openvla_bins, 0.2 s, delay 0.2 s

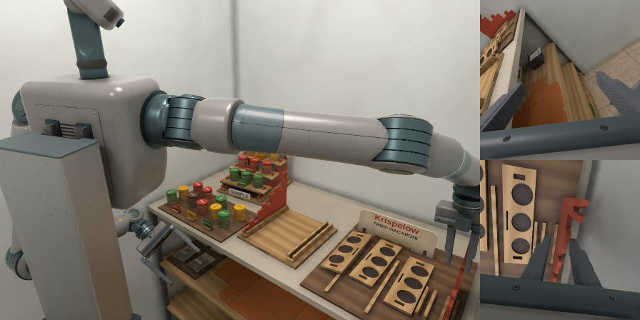R 590 278 867, 8 94 33, 74 16 -65, 34. L -197 367 1115, 78 57 -27, -63 70 -34, 128. Base. Camera 1629, -2 -92 -38

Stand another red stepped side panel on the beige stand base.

129 136 131 128 128 128 67 128 128 128 128 128 128 255 128 128 128
